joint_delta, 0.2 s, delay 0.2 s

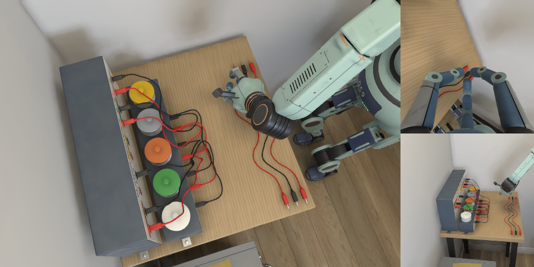R joints -15 29 102 120 -66 14, 485 -60 120, 10 -76 -64, -79 -45 42, 15, tips 0 -15 146, 13 7 146, -14 8 147. Torso joints 229. Camera 668 385 1026, -6 -33 -94, -97 22 -2

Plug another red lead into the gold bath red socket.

R551565486547494602501t500500500i500500500m500500500
